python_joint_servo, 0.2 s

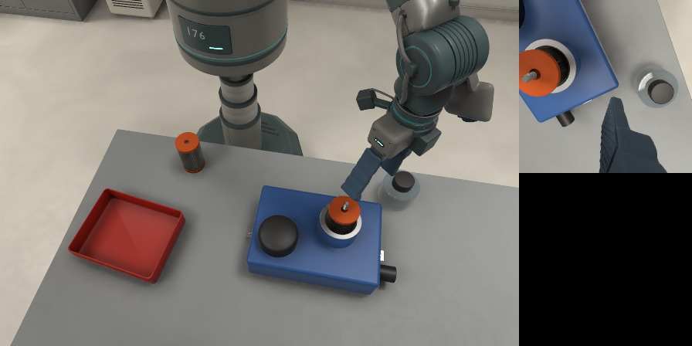R joints -49 52 72 0 55 -8, 478 514 231, 0 1 -100, -83 55 1, 78. Torso joints 299. Base. Camera 878 441 790, -48 -20 -85, -35 94 -3
arm.servo_j([-0.852, 0.914, 1.260, 0.006, 0.962, -0.137])
arm.gripper.move(0.078)
torso.move(0.299)
base.move(0.000, 0.000, 0.000)

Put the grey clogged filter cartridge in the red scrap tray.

arm.servo_j([-0.794, 0.951, 1.213, -0.001, 0.966, -0.052])
